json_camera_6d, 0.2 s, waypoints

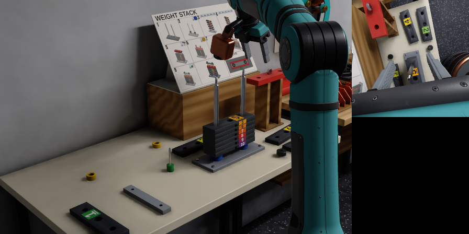R 267 -199 1604, 30 79 54, 65 25 -72, 68. Camera 719, -3 -94 -35
{"arm": {"position": [0.267, -0.199, 1.604], "rotation": [0.701, -0.564, 0.436, 0.649, 0.252, -0.718], "gripper": 0.068}}

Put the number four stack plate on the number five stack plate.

{"arm": {"position": [0.363, -0.195, 1.678], "rotation": [0.743, -0.406, 0.532, 0.650, 0.249, -0.718], "gripper": 0.068}}
